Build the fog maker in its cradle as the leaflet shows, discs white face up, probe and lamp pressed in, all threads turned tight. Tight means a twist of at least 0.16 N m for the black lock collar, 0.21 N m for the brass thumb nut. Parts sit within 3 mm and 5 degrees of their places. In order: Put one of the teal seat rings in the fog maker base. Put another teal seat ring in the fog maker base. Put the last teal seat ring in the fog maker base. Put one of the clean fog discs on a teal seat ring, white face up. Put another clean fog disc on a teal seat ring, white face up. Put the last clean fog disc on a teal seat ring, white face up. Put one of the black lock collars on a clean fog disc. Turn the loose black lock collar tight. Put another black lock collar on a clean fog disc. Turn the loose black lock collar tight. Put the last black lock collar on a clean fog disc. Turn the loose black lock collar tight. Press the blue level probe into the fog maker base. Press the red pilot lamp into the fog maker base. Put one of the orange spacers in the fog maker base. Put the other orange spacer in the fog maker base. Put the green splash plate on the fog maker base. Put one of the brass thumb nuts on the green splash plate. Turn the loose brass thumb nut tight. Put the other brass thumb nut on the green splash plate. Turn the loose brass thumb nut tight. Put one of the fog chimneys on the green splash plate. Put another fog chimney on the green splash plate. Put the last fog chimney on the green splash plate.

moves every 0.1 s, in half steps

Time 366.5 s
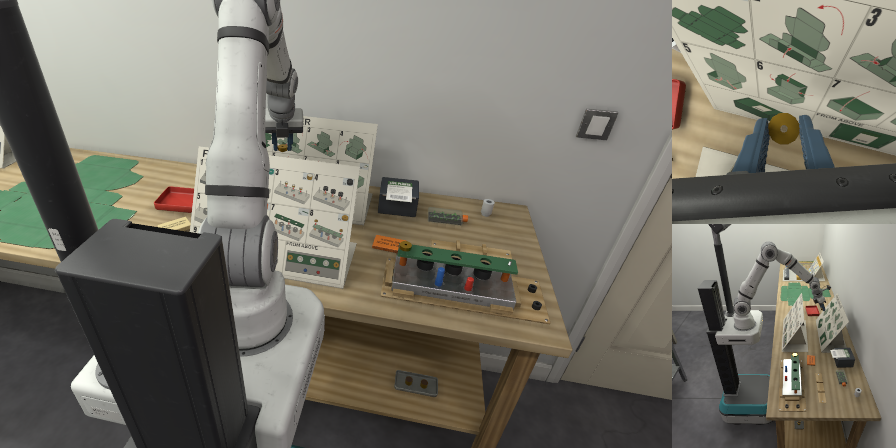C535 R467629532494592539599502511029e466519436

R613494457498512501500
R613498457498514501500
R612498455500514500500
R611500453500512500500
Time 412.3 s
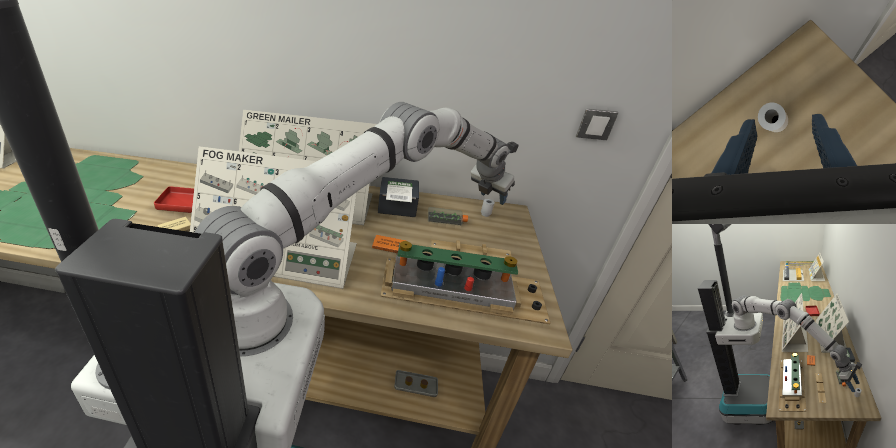C535 R624663529537583542569506428053e538580448

R511516545498484486500
R507512523500492492500
R502508508
R501500502
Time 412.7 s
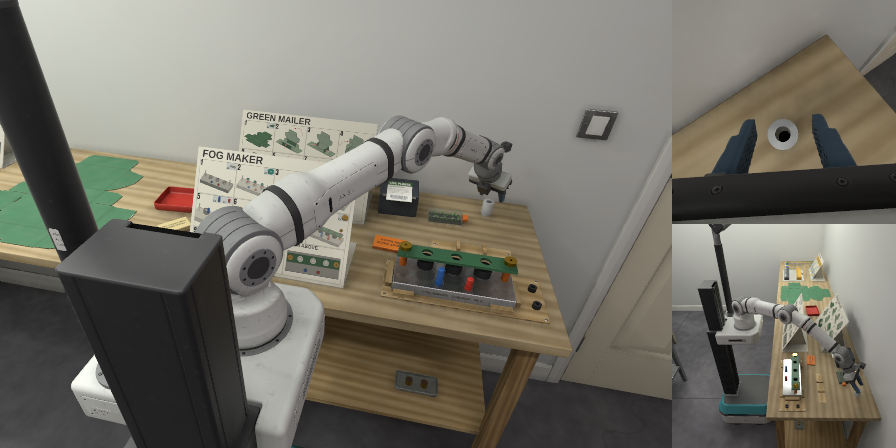C535 R626666535539581544574500433053e538588450

hold
hold
R499512502
R497526503
R497540503
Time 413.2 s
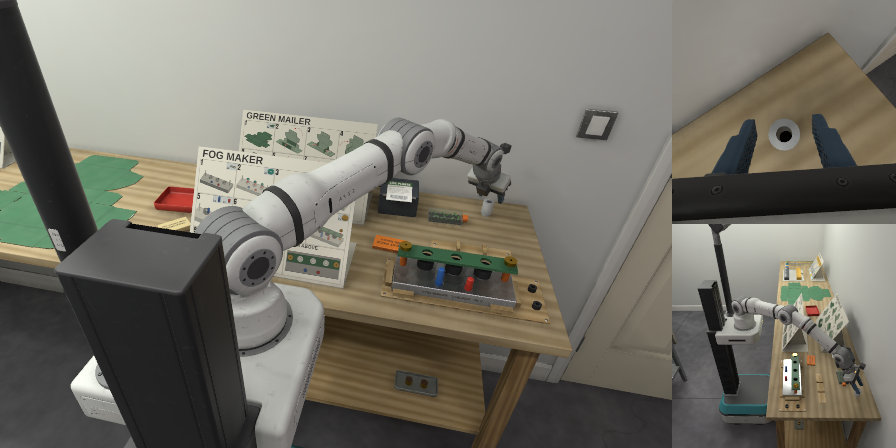C535 R625668536539581544574500433053e538589451

R499542502
R500538500
R500530500
R500514500
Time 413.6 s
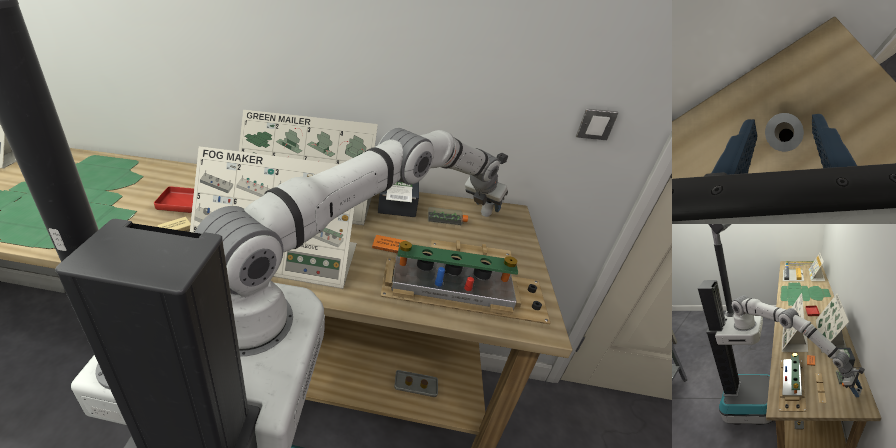C535 R625675536539581544574500433053e538595451

hold
R500500500
R500500500
hold
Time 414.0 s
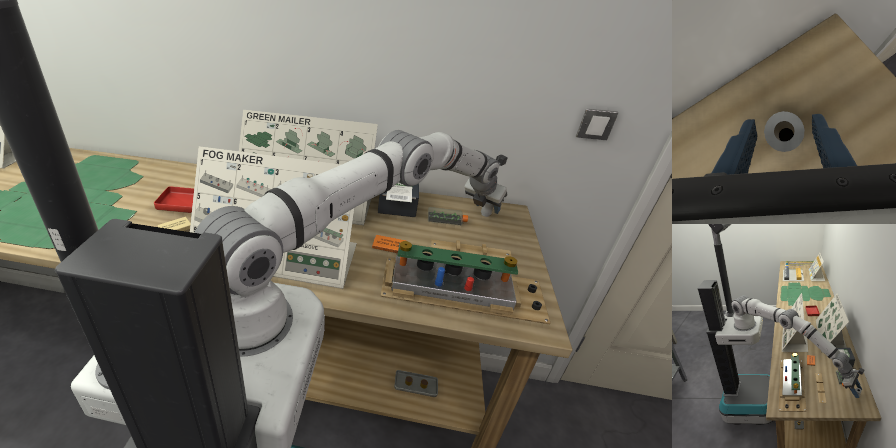C535 R625676536539581544574500433053e538596451

R500498500500498500460
R500498500500498500460
R499500498500500500460
R499500498500500500460
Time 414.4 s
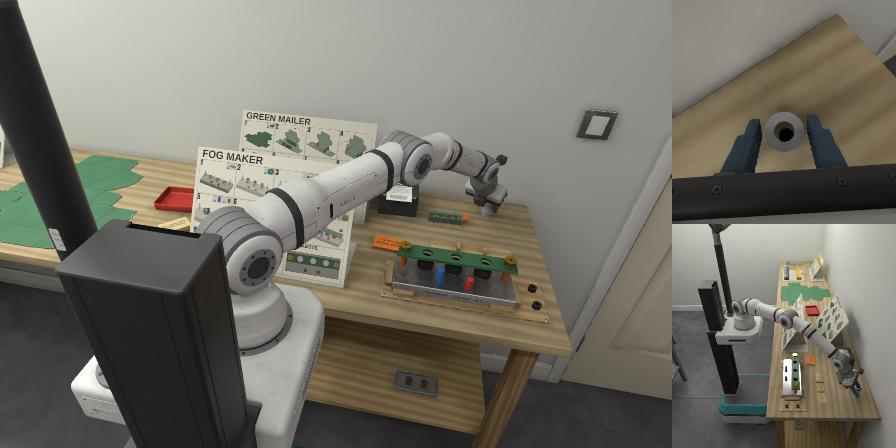C535 R625676536539581544575500434043e538596451

R500498500500500500461
hold
R499494498
R499480496
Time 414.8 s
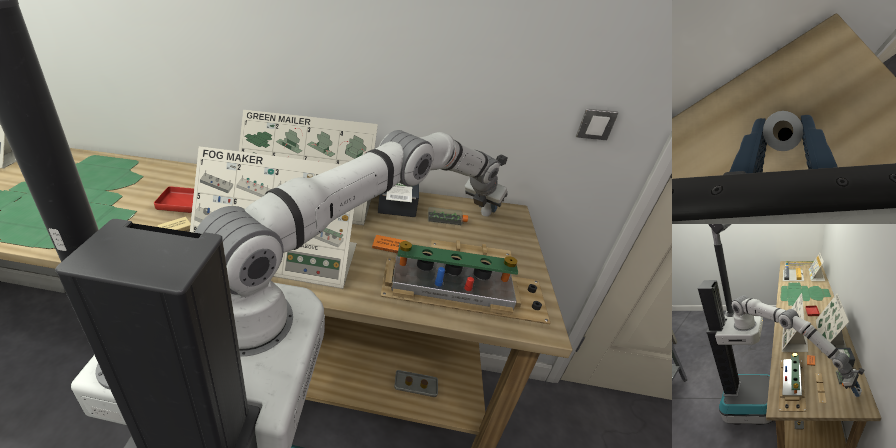C535 R625676536539581544575500433032e538595451

R492468479500498500500
R481462449500494500500
R472460418498488501500
R465462400499484502500
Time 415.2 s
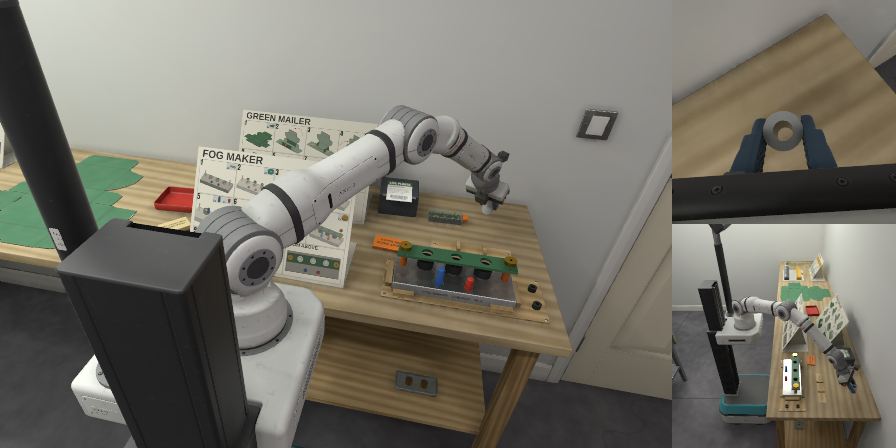C535 R622669527538581546577500436032e538578447

R461468395499482502500
R461470393499480502500
R461468393498478501500
R461466393499476502500
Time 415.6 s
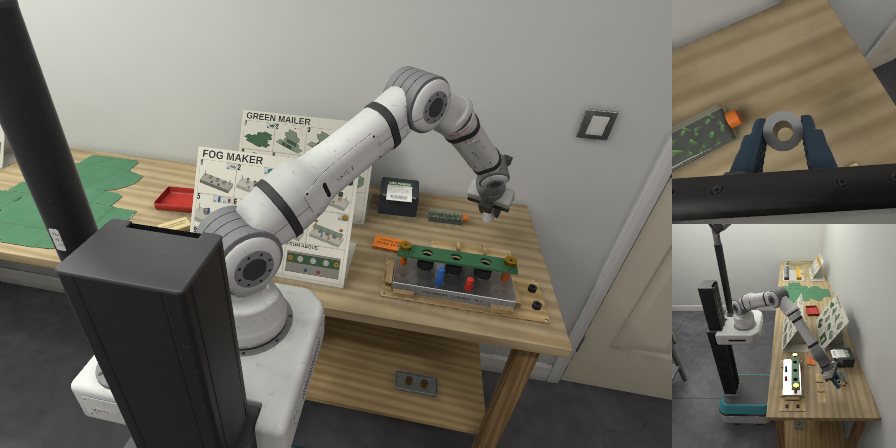C535 R615663506531581549585500447032e537558435

R461464393499476502500
R461464393499474502500
R461466393500476500500
R461470393502476499500
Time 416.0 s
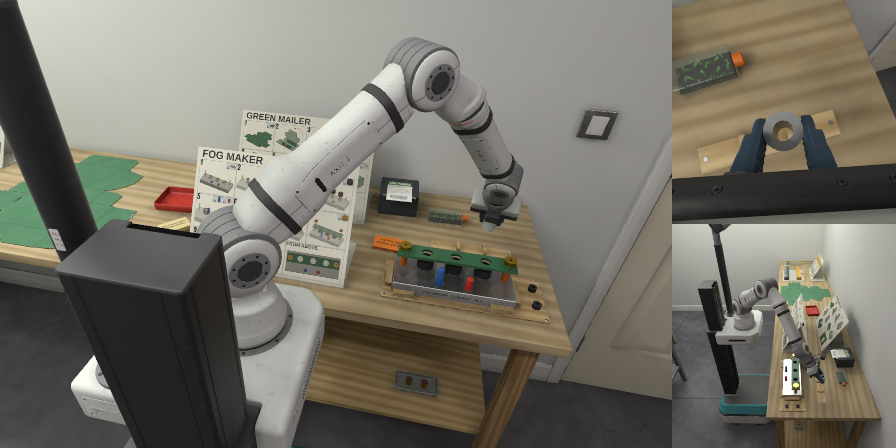C535 R608657487523582552592500460032e534544421

R461474393502478501500
R462478390502480501500
R464486396501482502500
R467494407500486500500
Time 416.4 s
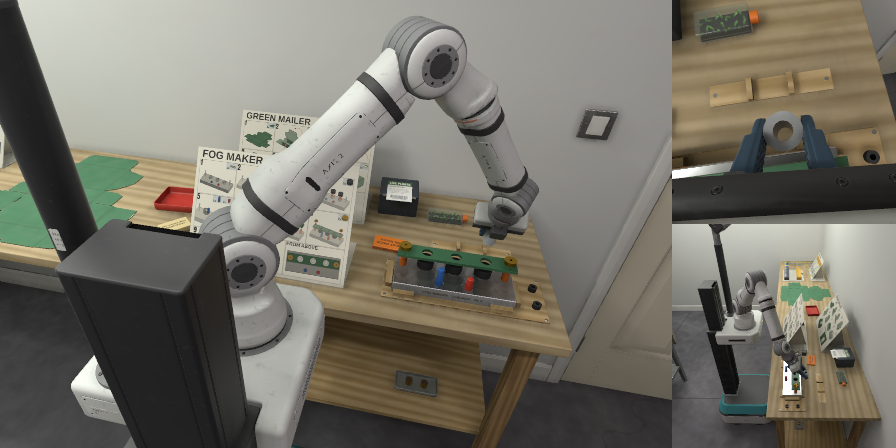C535 R600651462515581557597500474032e531535408

R476504430500490500500
R485512456502494499500
R492514479
R498508494500498500500
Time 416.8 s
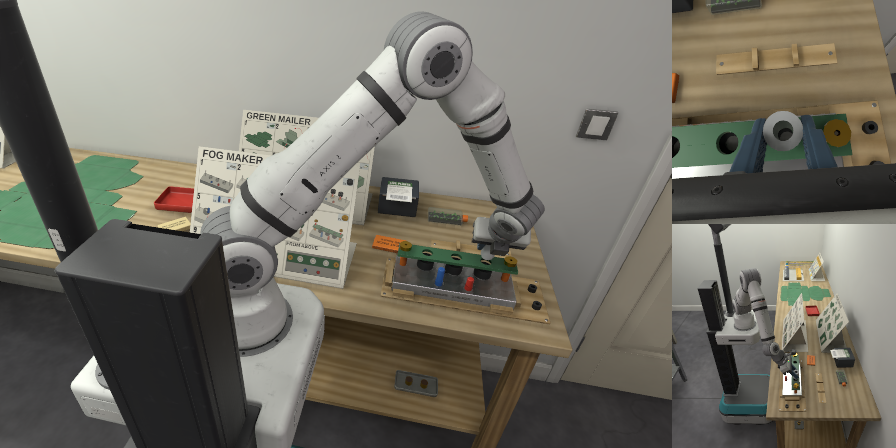C535 R596653452513580558598500479032e532534402

hold
hold
hold
R501506498
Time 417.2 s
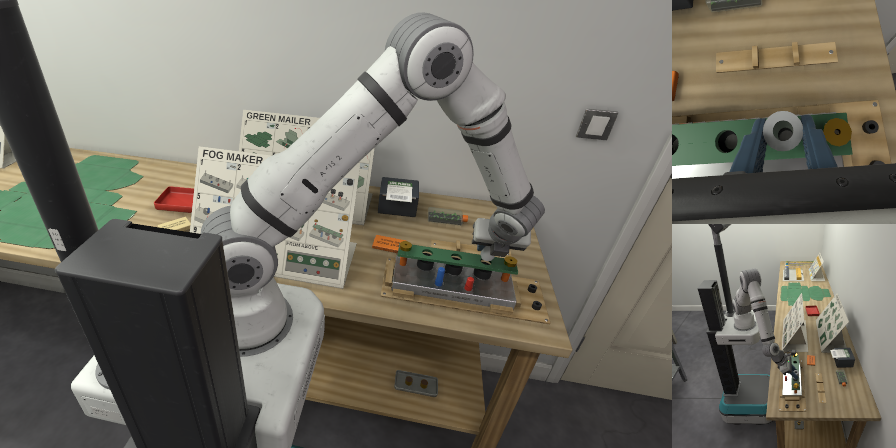C535 R596653452513581558598499480032e532534402

R501510496
R501512496
R499512498
R500510500
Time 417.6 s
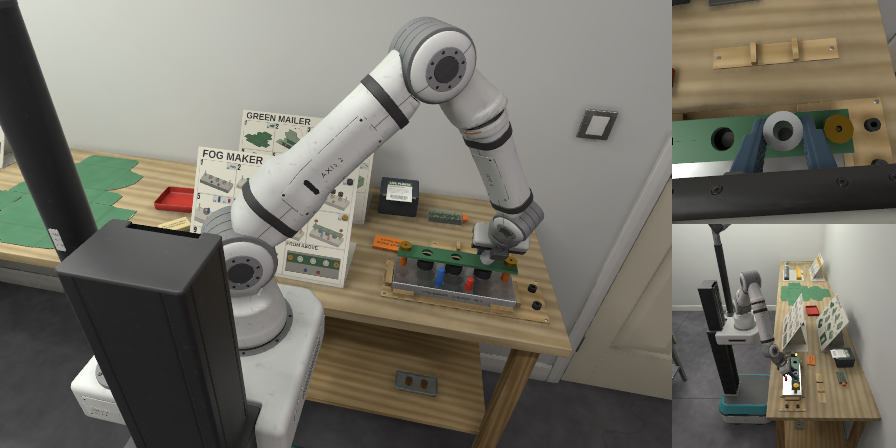C535 R596656451513581558598499480032e533535402

R500510500
hold
hold
hold
R500502500
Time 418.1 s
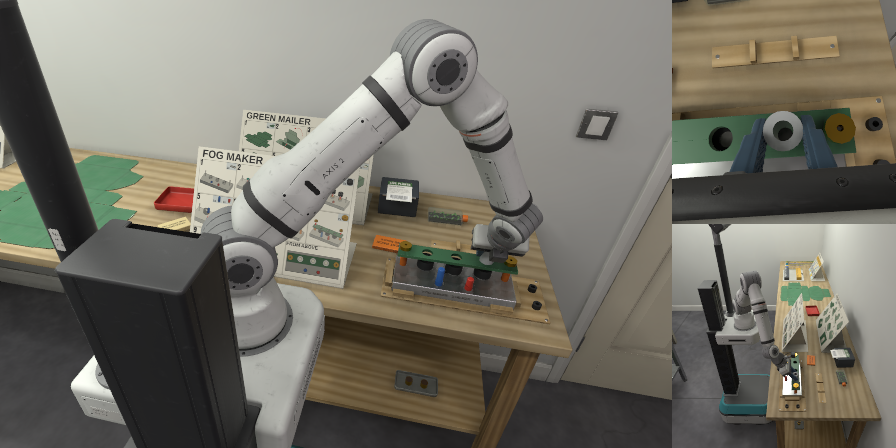C535 R596657451513581558598499479032e534536403

R500506500500500500510
hold
hold
hold
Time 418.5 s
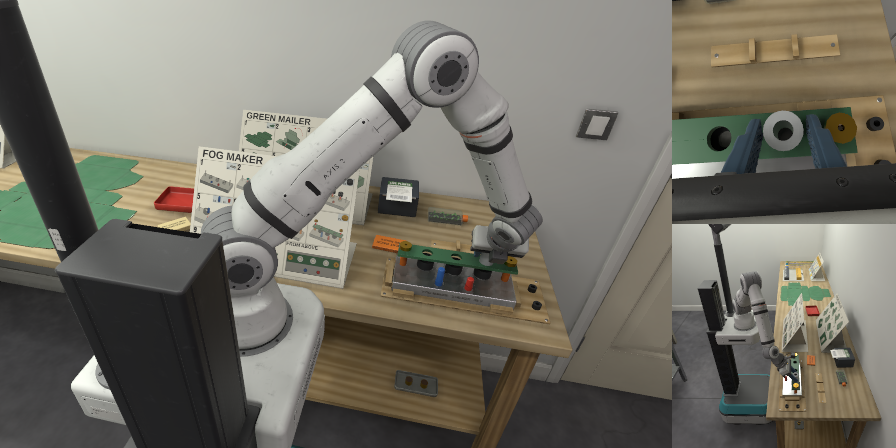C535 R596658451513581558598499480042e534536403

R500496500
R500484500
R500470500
R498456501
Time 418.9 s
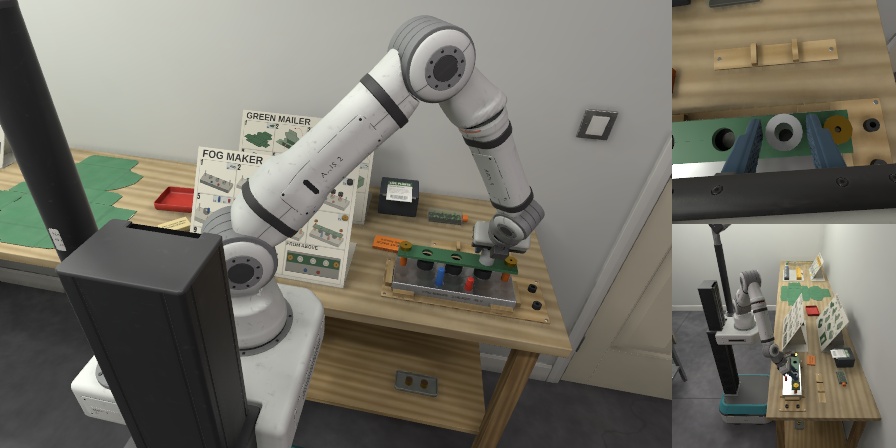C535 R596654451513581558598499479042e533535402

R495448506500500500511
R478446523499502502500
R456452544499504504500
R435458564497504505500
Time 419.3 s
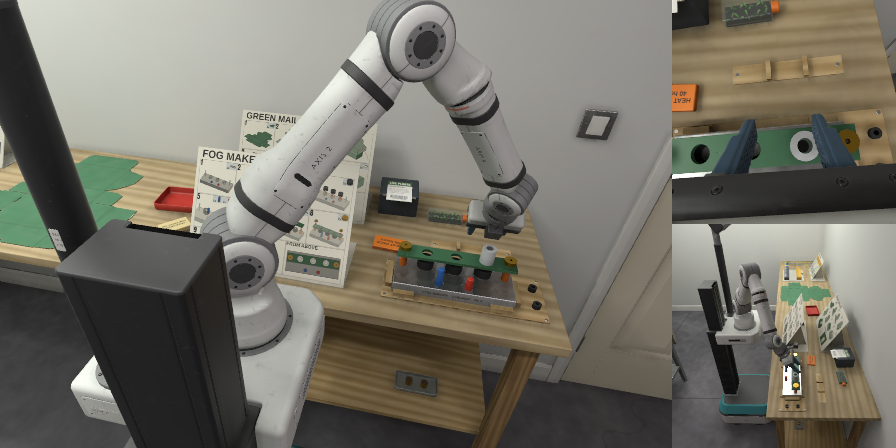C535 R590644457512581557597501478053e525528403

R425464573495504506500
R418468578495506506500
R414472579495506506500
R412474577495506506500
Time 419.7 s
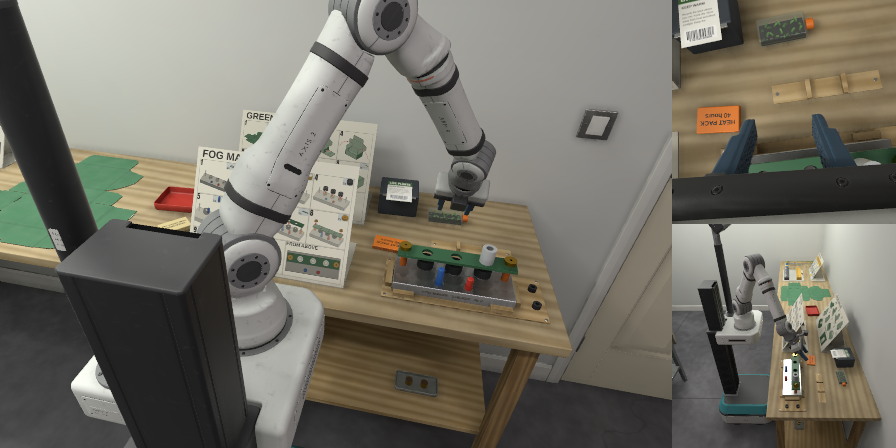C535 R574637473512584554596503474053e513521409

R412476577495504506500
R411478575495504506500
R408480572495502504500
R405482569495502504500
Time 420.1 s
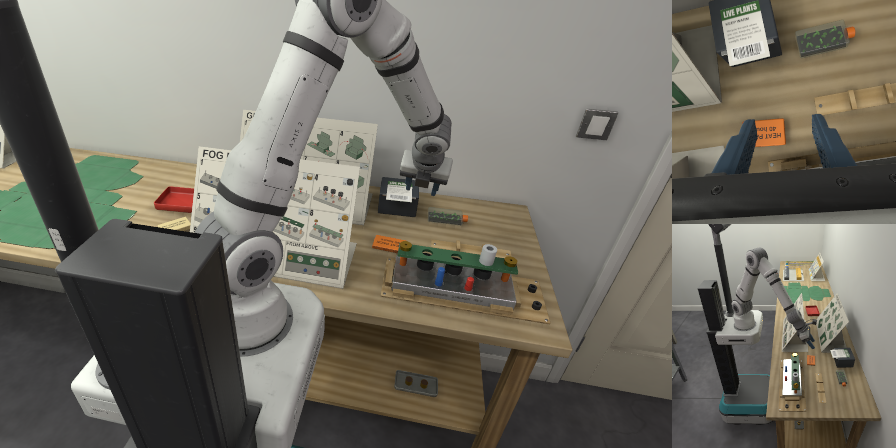C535 R555633488511586550596505471053e501517415

R405484567495502504500
R402486566493502504500
R399488562493502504500
R398490558493502504500
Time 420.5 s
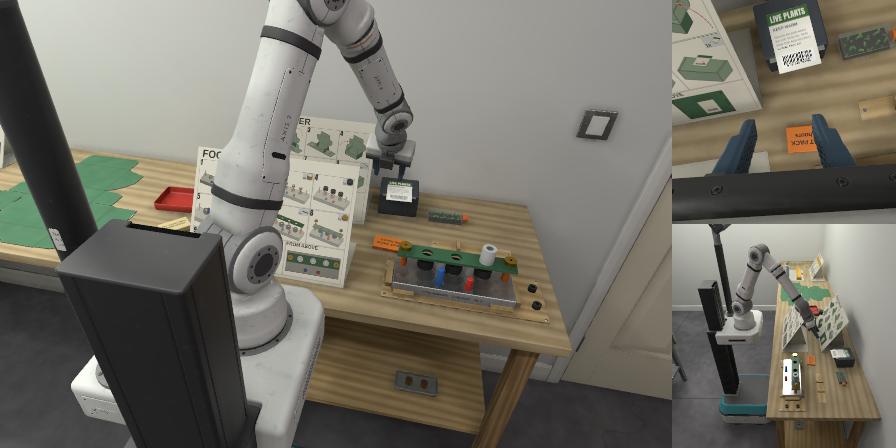C535 R535631501510588546595506469053e491515419

R395492555495502504500
R394494551494500502500
R391494548494500502500
R390496544492500502500
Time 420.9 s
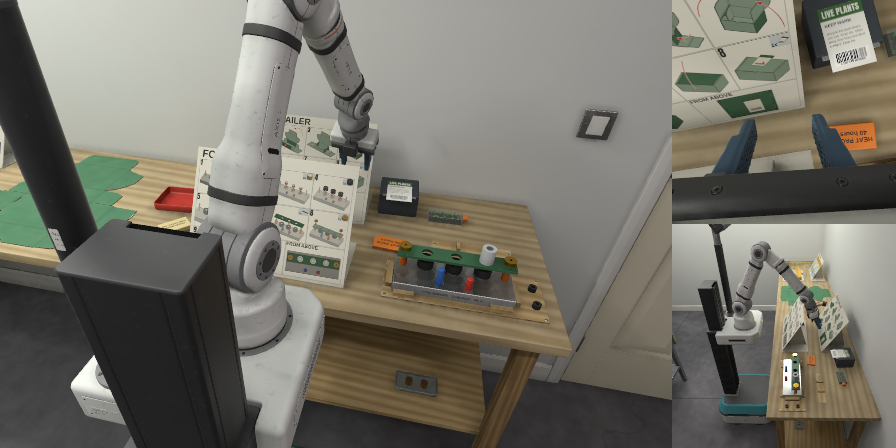C535 R514629511509590542595506469053e482514422

R389496542492500502500
R388498538494500502500
R388498536494500502500
R387500533494500502500
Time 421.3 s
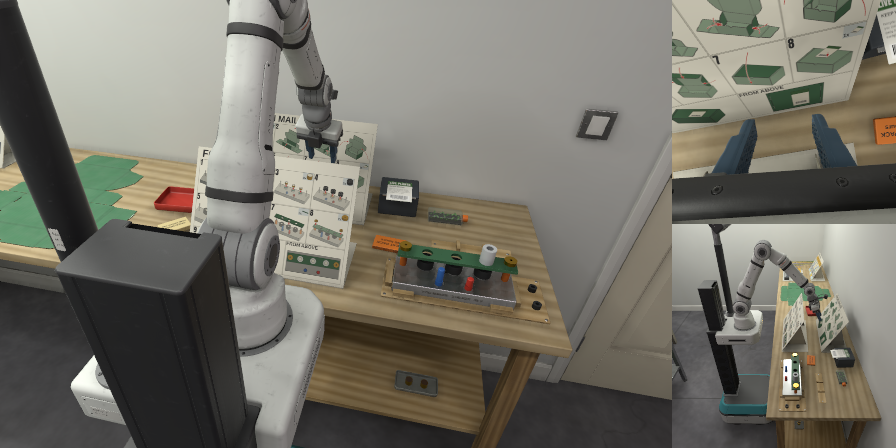C535 R491629518508592538595505469053e474515426

R387500533494500502500
R384502531495500504500
R384504529495498504500
R384504531494498502500
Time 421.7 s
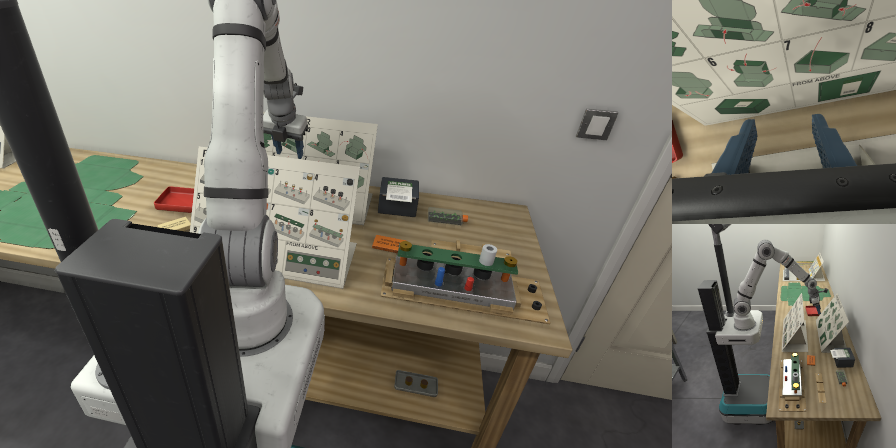C535 R471630524507594535595505469053e465517431

R387506533494498502500
R387510535494498502500
R388512538494498502500
R389514542494498502500
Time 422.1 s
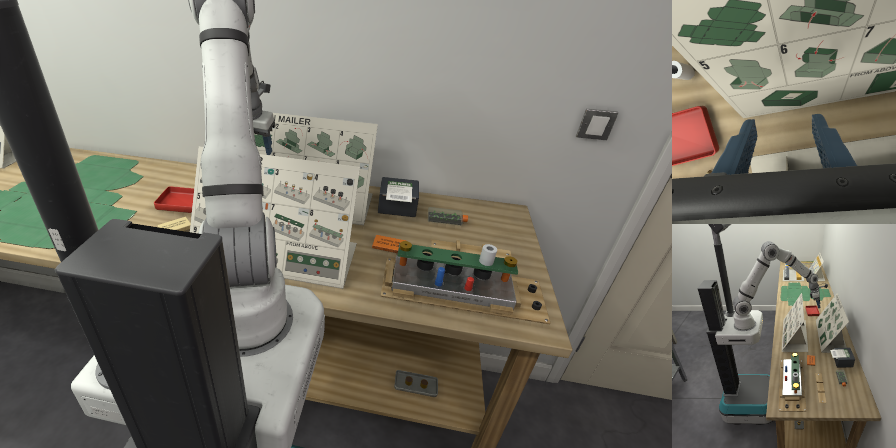C535 R445632532506595530595504470053e456521438

R391516548494498502500
R397522553494496502500
R403526559494496500500
R411534567494494500500
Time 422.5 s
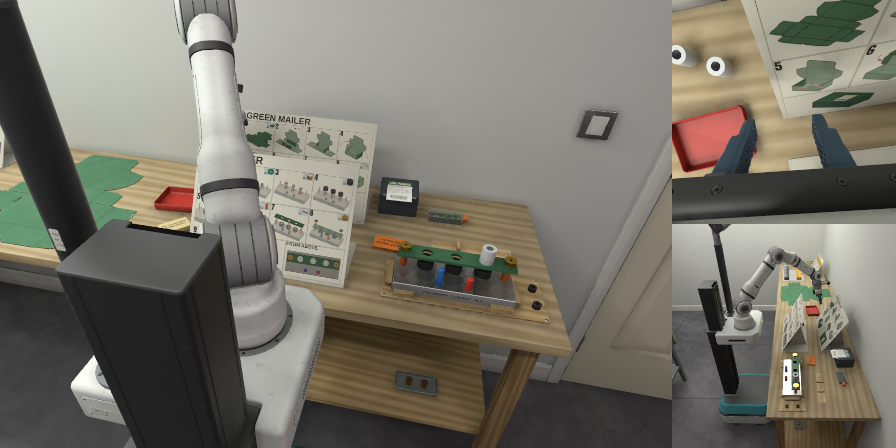C535 R427635541505596526596502471053e446531449

R418538576496494501500
R428548581496494501500
R438554582496492499500
R448568581496492499500
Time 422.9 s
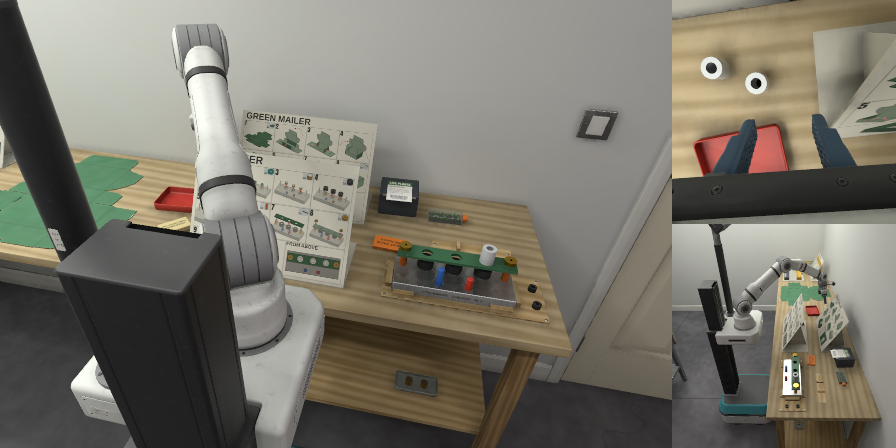C535 R410646559505597522597500476053e437550464

R459576576498494501500
R473580560500496500500
R485576542500496500500
R494558523
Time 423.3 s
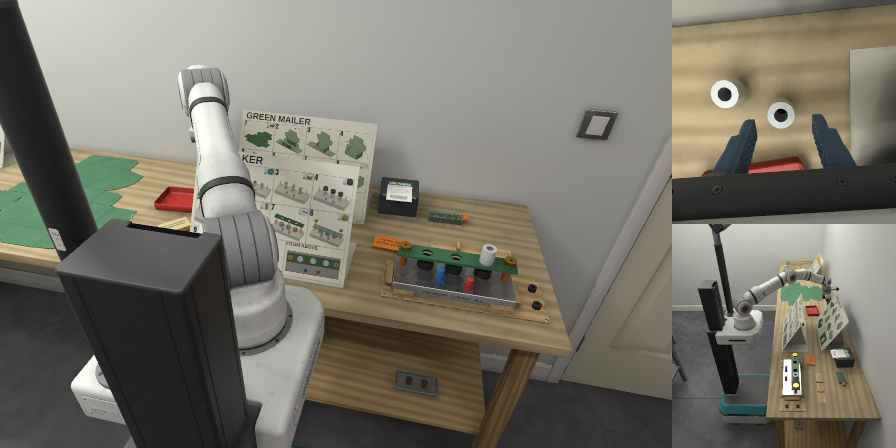C535 R405662570504598520598500479053e432572474

R498538509
R501516502
hold
hold
hold
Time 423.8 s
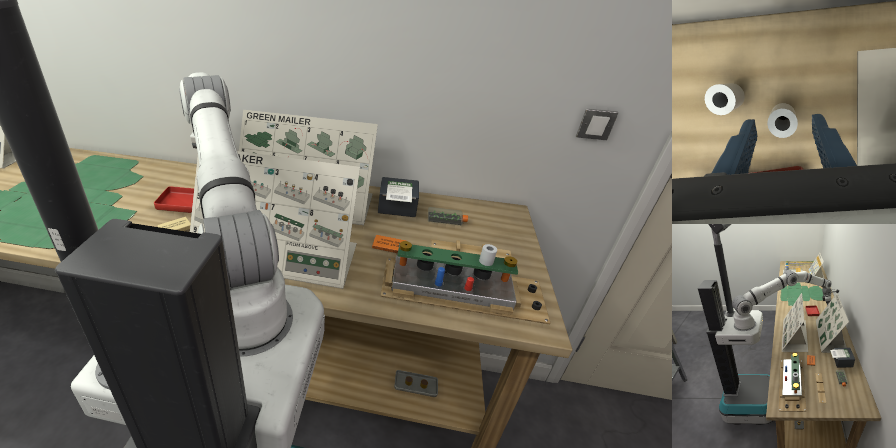C535 R405665570504598521598500479053e432577475

hold
hold
R498512501
R496526499
R495540497
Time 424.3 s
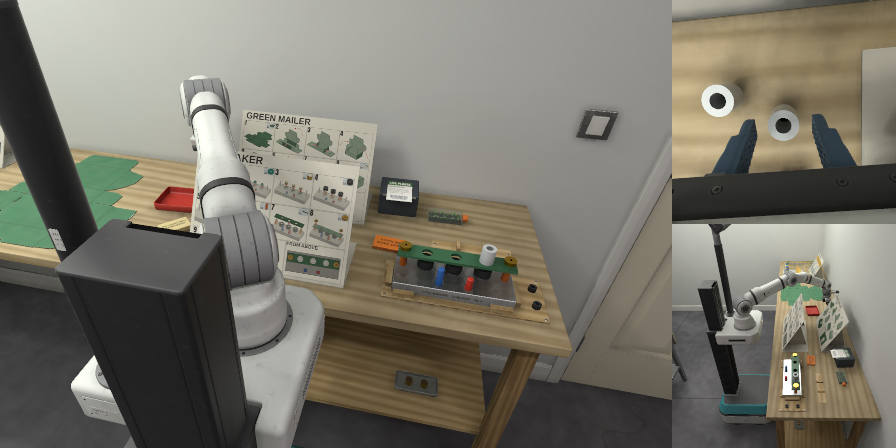C535 R404669570504598521598500479053e432578476

R498544499
R499540498
R500530500
R500516500
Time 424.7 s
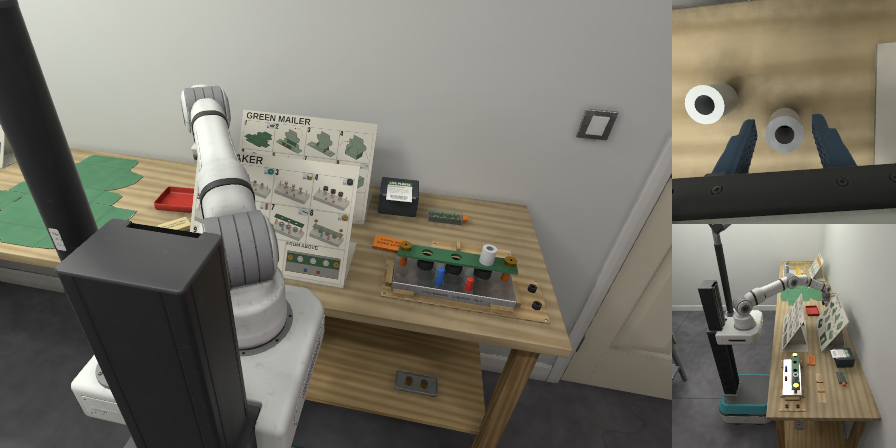C535 R404676570504598521598500479053e431583477

hold
hold
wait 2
R500498500500500500460
R500498500500500500460
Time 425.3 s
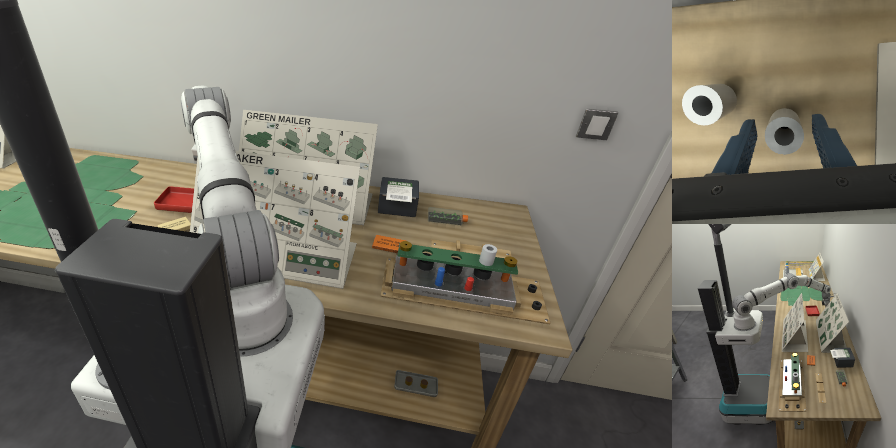C535 R404676570504598521598500479052e431583477

R499500498500500500460
R499500498500500500460
R500500500500500500461
hold
